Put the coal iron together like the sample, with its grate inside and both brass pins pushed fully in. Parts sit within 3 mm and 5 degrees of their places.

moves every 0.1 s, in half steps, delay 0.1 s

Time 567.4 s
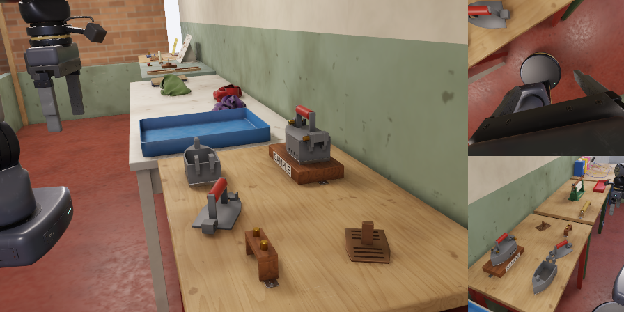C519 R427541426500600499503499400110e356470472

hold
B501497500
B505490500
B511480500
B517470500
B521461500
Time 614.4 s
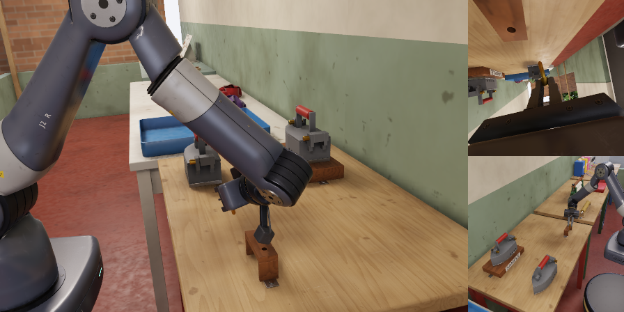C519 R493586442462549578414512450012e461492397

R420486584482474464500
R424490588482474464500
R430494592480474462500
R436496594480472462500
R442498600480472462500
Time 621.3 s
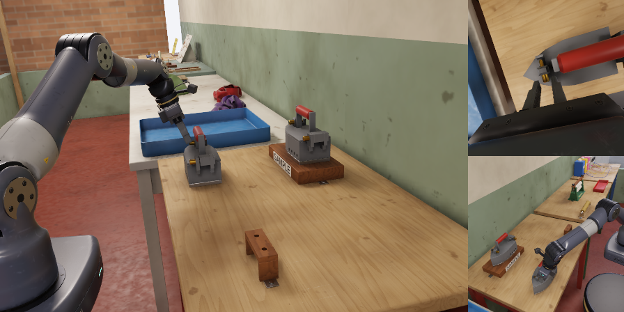C519 R464592559534594507520500402023e422517475

R448418484500500500540
R448416480500500500540
R458428472
R474446464
R486468468
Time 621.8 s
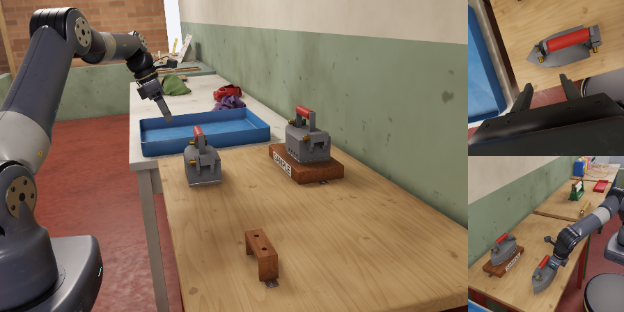C519 R451572554534594507520500402061e416504468

R492480476
R496492486
hold
hold
hold
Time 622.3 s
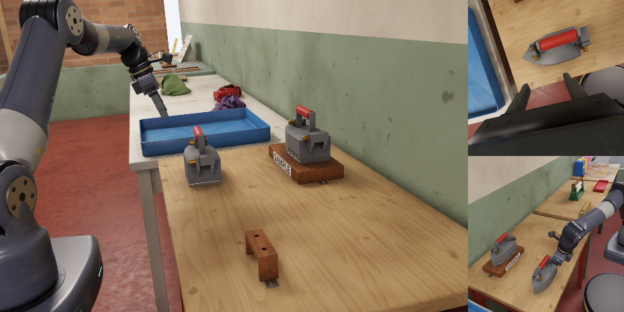C519 R450569550534594507520500402069e414498463

hold
hold
hold
hold
hold
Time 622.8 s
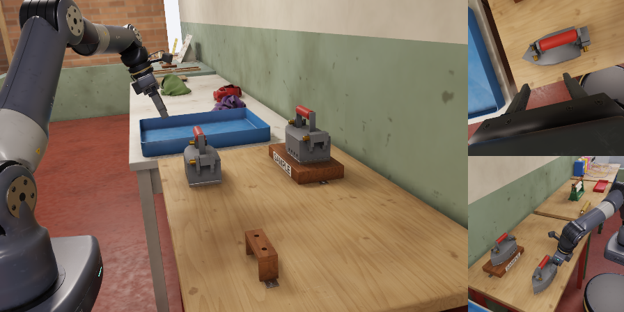C519 R450569550534594507520500402069e414498463

hold
hold
hold
hold
hold
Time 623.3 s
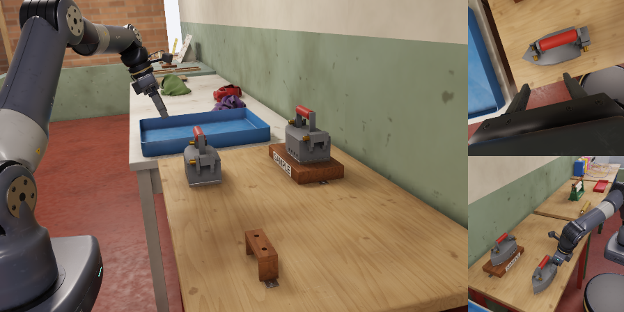C519 R450569550534594507520500402069e414498463

done
